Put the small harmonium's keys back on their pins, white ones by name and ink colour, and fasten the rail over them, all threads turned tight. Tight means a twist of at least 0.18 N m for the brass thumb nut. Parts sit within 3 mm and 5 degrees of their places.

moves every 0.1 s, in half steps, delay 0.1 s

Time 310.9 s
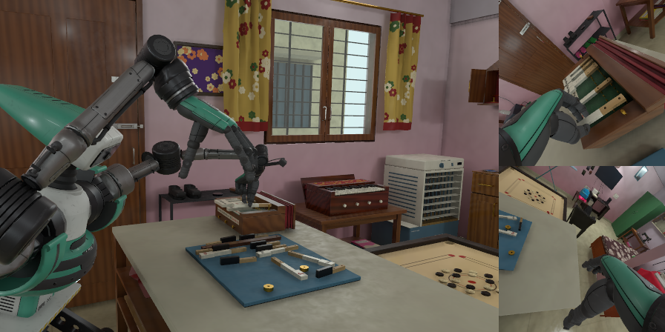C508 R486525425500600500600500502096t515488623i521606624m504606625r487607622l472604602e423532372 L500586625493600497541500409010t515466624i524441625m506441625r491459560l478459554e429539592

L509510505
L508508503501502502500
L504506503
L501504502
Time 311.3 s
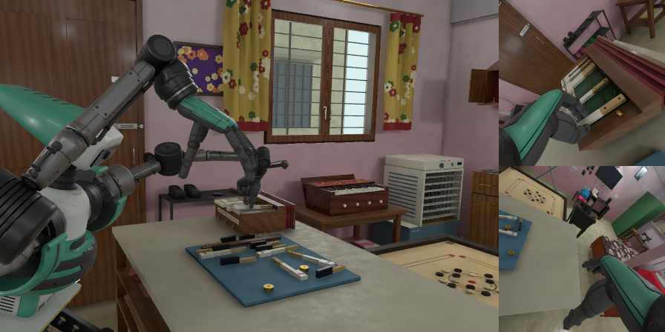C508 R486525425500600500600500502096t515488623i521606624m504606625r487607622l472604602e423532372 L502588626492600497541501409010t515466624i524441625m506441625r491459560l478459554e431540591

L498504501
L498506501
L499506503
L499506503
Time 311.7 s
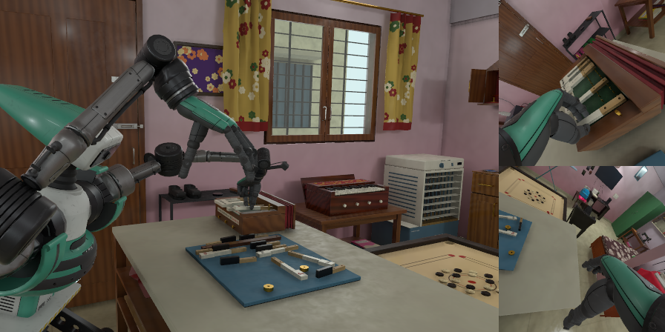C508 R486525425500600500600500502096t515488623i521606624m504606625r487607622l472604602e423532372 L502589626492600498540501408010t515466624i524441625m506441625r491459560l478459554e431540591

L498504501
L499504498
L499504498
L500504500
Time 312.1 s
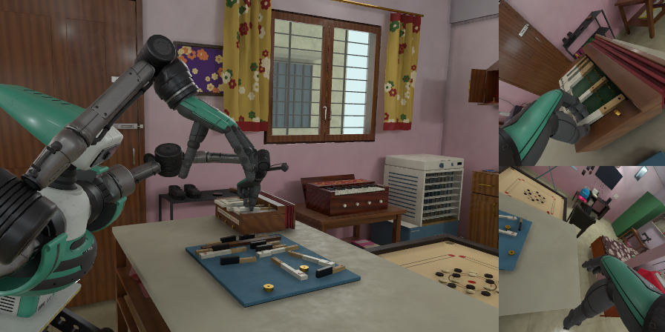C508 R486525425500600500600500502096t515488623i521606624m504606625r487607622l472604602e423532372 L502591626492600498540501408010t515466624i524441625m506441626r491459560l478459554e431541591

hold
hold
hold
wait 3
Lt502494498r499499499
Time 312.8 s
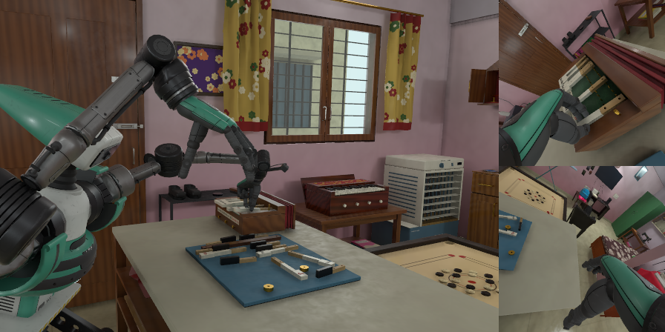C508 R486525425500600500600500502096t515488623i521606624m504606625r487607622l472604602e423532372 L502591626492600497540501408010t515465624i524441625m506441626r491459560l478459554e431541591

hold
hold
L499502503498500501500
L499502503496500500500t501496499i499502500
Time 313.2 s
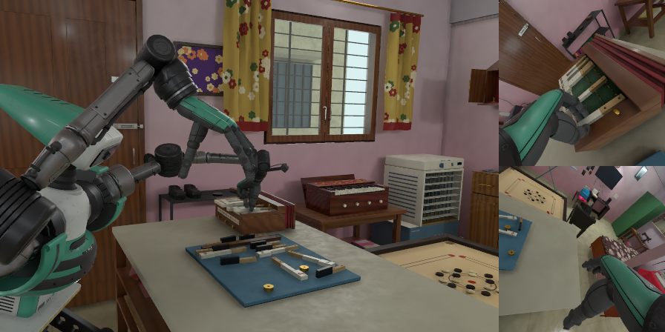C508 R486525425500600500600500502096t515488623i521606624m504606625r487607622l472604602e423532372 L501591626492600497540501408010t515466624i524441625m506441625r490458559l478459554e431541591

L500502500496500500500t500498500i500501500m500501500
L500502500t500501500i500499500m500499500
L500502500498500501500m500499500
Lt500502500i500498500m500498500
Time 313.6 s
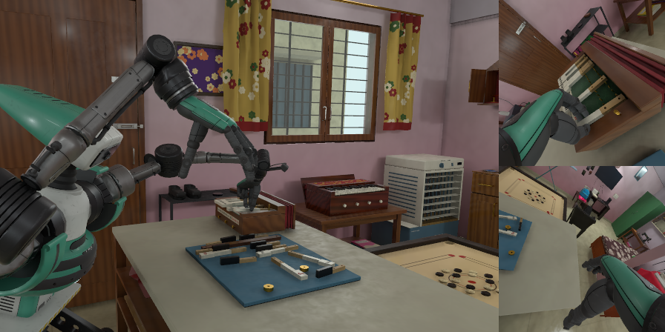C508 R486525425500600500600500502096t515488623i521606624m504606625r487607622l472604602e423532372 L501591626492600495540499408011t515466624i524439626m506440626r490458559l478459554e431541591

Lt500503500i500497500m500497500
L500500500t500504500
Lt500505501
L501496497
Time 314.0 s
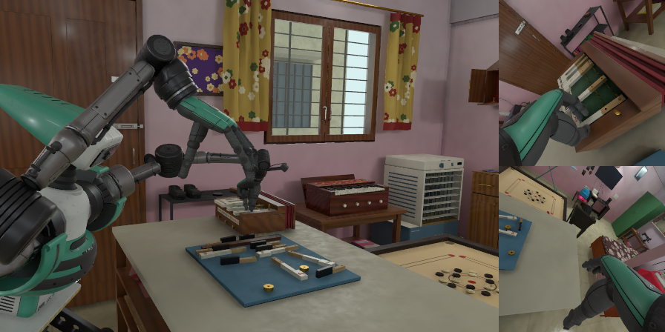C508 R486525425500600500600500502096t515488623i521606624m504606625r487607622l472604602e423532372 L501591626492599494540498408016t515468624i524437626m506437626r490458559l478459554e431541591

L506486489500504500500t500504501
L516476473502510499500t500501500m500499500r500500501l500500501
L532480445501520497500r500500502l500500502
L547492421501530497500t500499500l500500503
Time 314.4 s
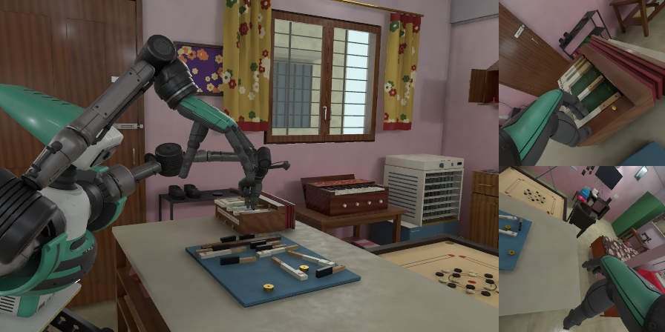C508 R486525425500600500600500502096t515488623i521606624m504606625r487607622l472604602e423532372 L505588620492600495533498406020t515471625i524436626m506436626r490458560l478459555e432540590

L560504401501538497500r500500502l500500502e520486473
L566512392503542496500r500500502l500500502e524486467
L568516386502544495500r500500502
L568520386500544496500r500500502
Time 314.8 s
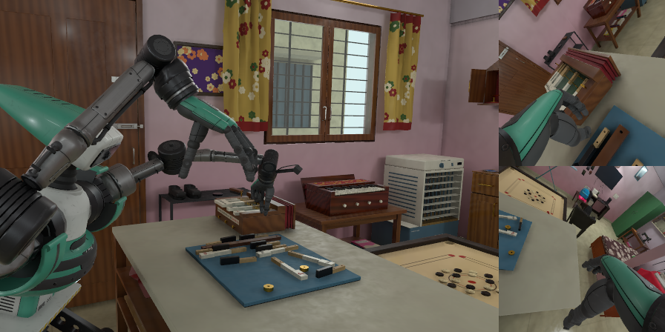C508 R486525425500600500600500502096t515488623i521606624m504606625r487607622l472604602e423532372 L517590602493600499508499400019t515470625i524436626m506436626r490458562l478459557e436538585

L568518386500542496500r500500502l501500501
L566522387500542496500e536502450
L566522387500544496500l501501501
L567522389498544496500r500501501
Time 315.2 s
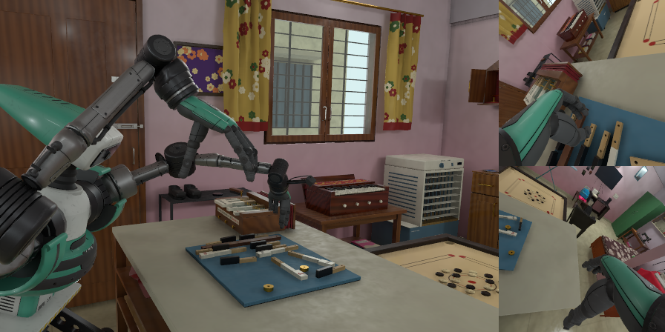C508 R486525425500600500600500502096t515488623i521606624m504606625r487607622l472604602e423532372 L531594578496600501477500403019t515470625i524436626m506436626r490458564l478459558e443539576

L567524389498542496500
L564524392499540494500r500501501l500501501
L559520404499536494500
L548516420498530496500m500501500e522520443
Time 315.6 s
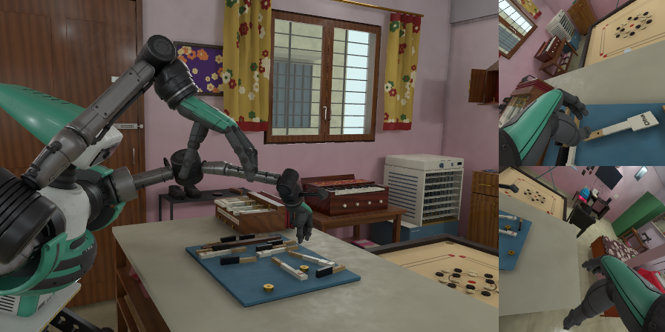C508 R486525425500600500600500502096t515488623i521606624m504606625r487607622l472604602e423532372 L545599554498600501449500414019t515470625i524436626m506436626r490460565l478461559e451543563

L536512441498524496500e516512455
L524508462498516496500
L512502483499508498500
hold
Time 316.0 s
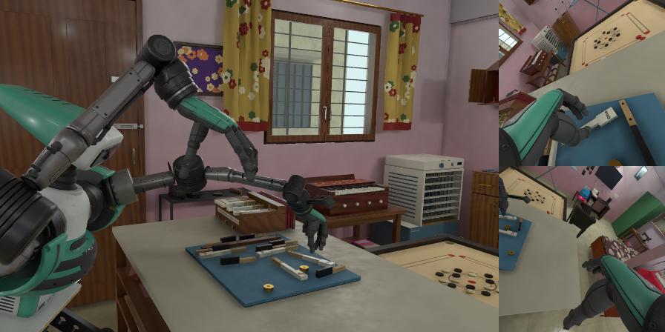C508 R486525425500600500600500502096t515488623i521606624m504606625r487607622l472604602e423532372 L552602543500600500436500423019t515470625i524436626m506437626r490460566l478461560e455546553

hold
hold
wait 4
L499514503
L498530505
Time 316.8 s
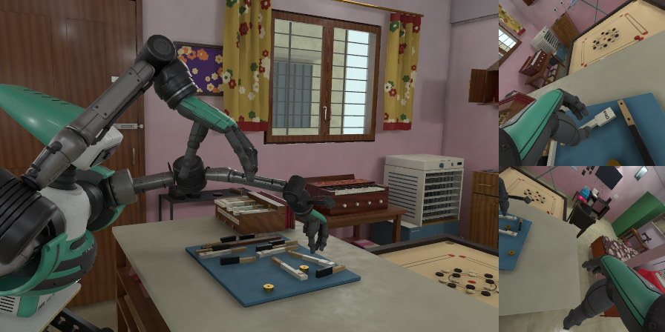C508 R486525425500600500600500502096t515488623i521606624m504606625r487607622l472604602e423532372 L552602543500600500436500423019t515470625i524436626m506437626r490460566l478461560e455547552

L500538504
L501532502t500496500i500503500m500504500
L500520500t500494500i500506500m500506500
Lt500494500i500506500m500506500
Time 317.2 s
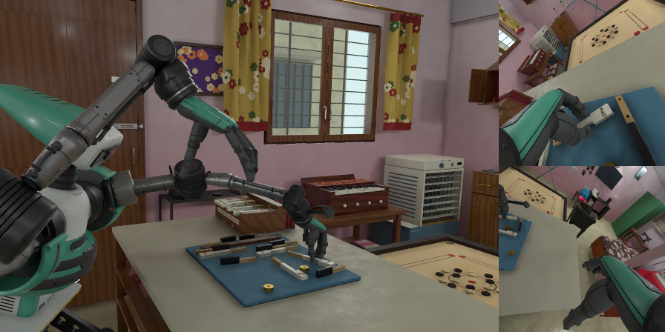C508 R486525425500600500600500502096t515488623i521606624m504606625r487607622l472604602e423532372 L552609544500600500436500423015t515468625i524438626m506439626r490460566l478461560e455549553

Lt500494500i500506500m500507500
Lt500497499i499502499m500502499
Lt501493497i499503498m499504497r500500499l501500499
L498498501500502500500t501492497r500500497l501500497
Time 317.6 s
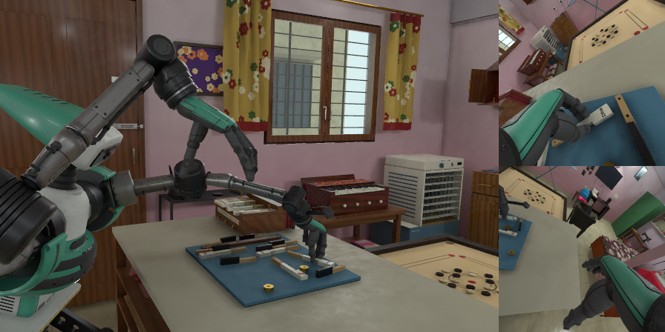C508 R486525425500600500600500502096t515488623i521606624m504606625r487607622l472604602e423532372 L552609544500600500436500423009t515467625i524442626m507442626r490460566l478461560e455550553

L494482505500504500500
L487466515500508500500m500503499r500500497l501500497
L470456534499516498500t500493498r500500497
L450456552499524498500e449454603
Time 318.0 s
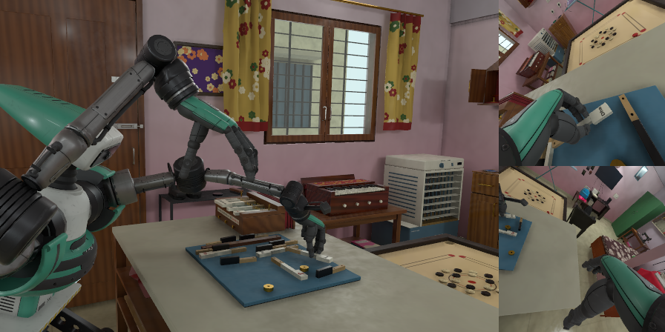C508 R486525425500600500600500502096t515488623i521606624m504606625r487607622l472604602e423532372 L550605546500600500433500426009t515466624i524442625m506442626r490460562l479461556e454547557

Re500500500 L434456571499532498500r500499498l500499498e426456621
L423456580498540501500e409472627
L418456585498542501500e398488621
L417458586498542501500
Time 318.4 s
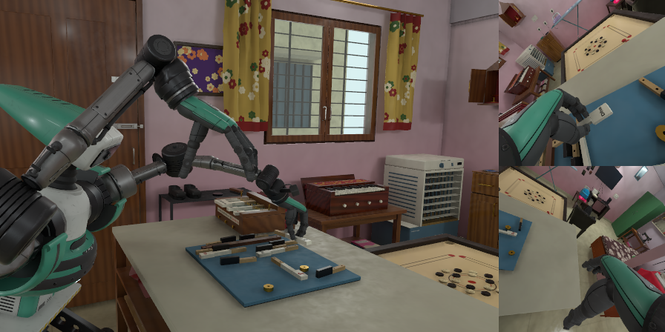C508 R486525425500600500600500502096t515488623i521606624m504606625r487607622l472604602e423532372 L534595563501600499415501448009t515466624i524442625m506442626r490459560l479460554e434539587

L417462586498542501500
L417462586498544501500
L417462588498544501500
L417462588496542502500
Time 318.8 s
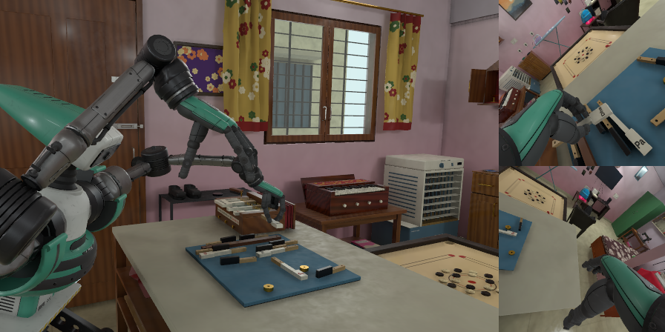C508 R486525425500600500600500502096t515488623i521606624m504606625r487607622l472604602e423532372 L519588578502600497404501473009t515466624i524442625m506442626r490459560l479460554e417543601

L416464588496542502500
L416464588498544501500
L416464590498544501500
L418464589499544503500
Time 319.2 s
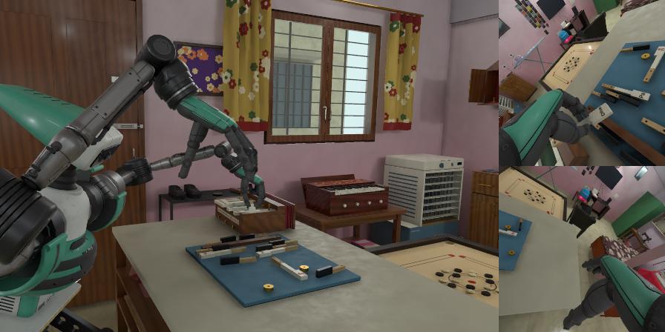C508 R486525425500600500600500502096t515488623i521606624m504606625r487607622l472604602e423532372 L501580596501600495400501504009t515466624i524442625m506442626r490459560l479460554e398554610

L417464588497544504500
L417464588497544504500
L419466587497544504500
L422466583498542501500
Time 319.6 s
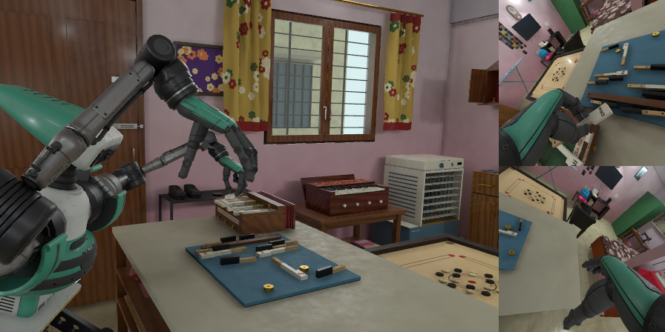C508 R486525425500600500600500502096t515488623i521606624m504606625r487607622l472604602e423532372 L484573614498600494406500534009t515466624i524442625m506442626r490459560l479460554e390559611

L429468571498536501500
L441474559499530503500
L459480544499522503500
L472484531499516503500
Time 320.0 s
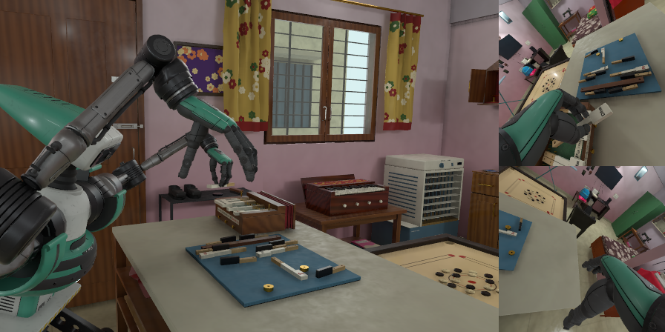C508 R486525425500600500600500502096t515488623i521606624m504606625r487607622l472604602e423532372 L471567628497600493417501556009t515466624i524442625m506442626r490459560l479460554e390558611

L485490516
hold
hold
hold
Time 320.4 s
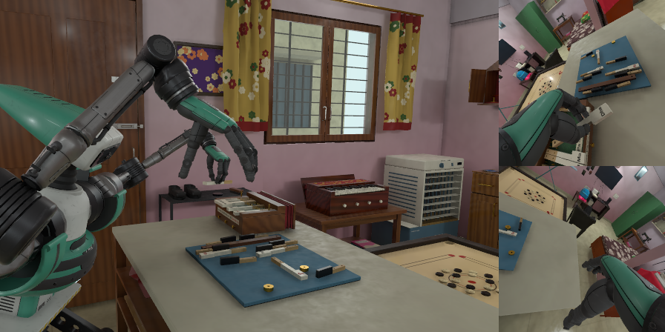C508 R486525425500600500600500502096t515488623i521606624m504606625r487607622l472604602e423532372 L468566631496600493420501560009t515466624i524442625m506442626r490459560l479460554e392556611

B499501498
B495506492
B488513484
B482519476
B477525469
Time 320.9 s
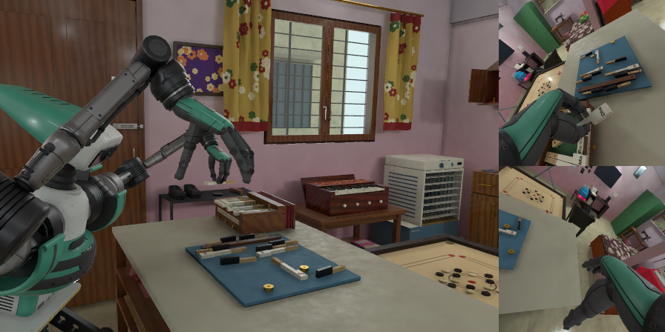C508 R483526424499600500600501500096t515488623i521606624m504606625r487607622l472604602e419532373 L470565630495600494421500562009t515466624i524442625m506442626r490459560l479460554e393556613

B473531462
B470535456
B468537452
B466539451
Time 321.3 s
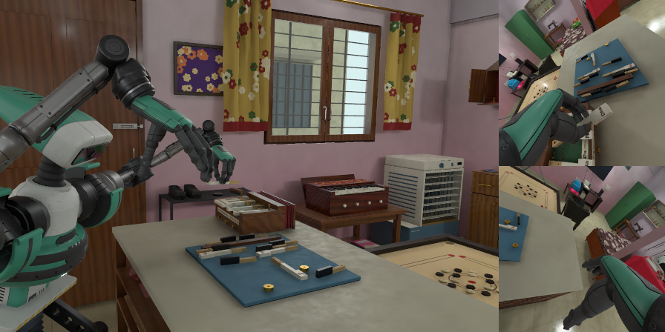C508 R462525425500600500599500487096t515488623i521606624m504606625r487607622l472604602e388532383 L474566631494600494429500571009t515466624i524442625m506442626r490459560l479460554e397556624

B466540450
B466539451
B468537453
B471534458
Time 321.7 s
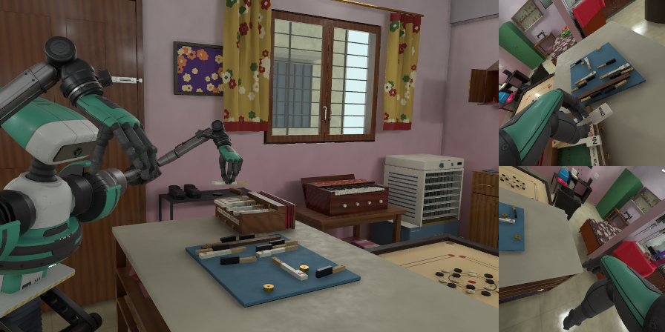C508 R441525428500600500597500475096t515488623i521606624m504606625r487607622l472604602e366532394 L480565631494600495439500579009t515466624i524442625m506442626r490459560l479460554e402556632

B475529463
B479524470
B483518477
B489511485
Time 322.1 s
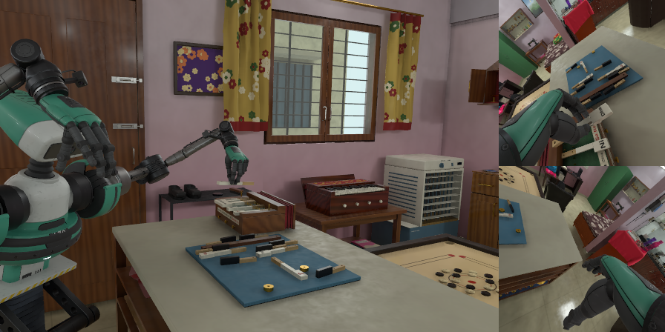C508 R423525433500600500593500464096t515488623i521606624m504606625r487607622l472604602e345532407 L484566630493600495448500586009t515466624i524442625m506442626r490459560l479460554e407556640

hold
hold
hold
hold
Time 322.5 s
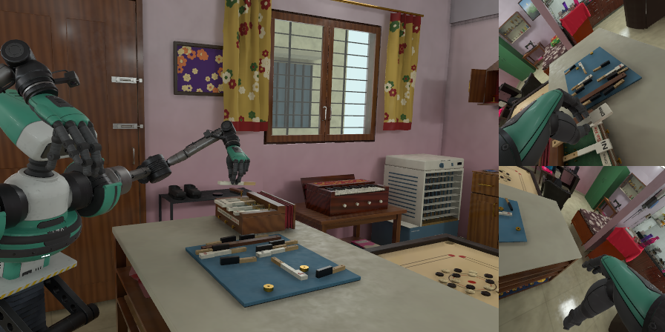C508 R419525433500600500592500462096t515488623i521606624m504606625r487607622l472604602e341532410 L485566629493600496451500587009t515466624i524442625m506442626r490459560l479460554e408556641

hold
hold
hold
hold
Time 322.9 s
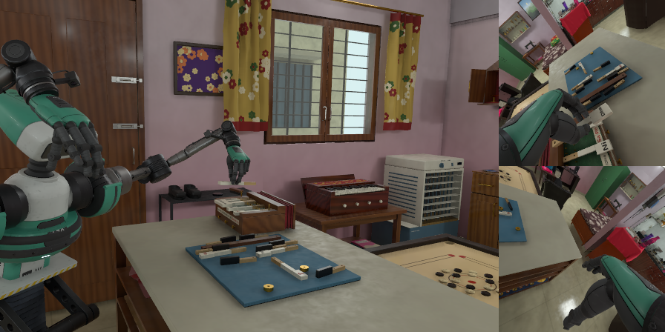C508 R419525434500600500592500462096t515488623i521606624m504606625r487607622l472604602e341532410 L485566629493600496451500587009t515466624i524442625m506442626r490459560l479460554e408556641

L502510514500502500500
L504522531500504500500
L507544548500508500500
L509560556502510499500
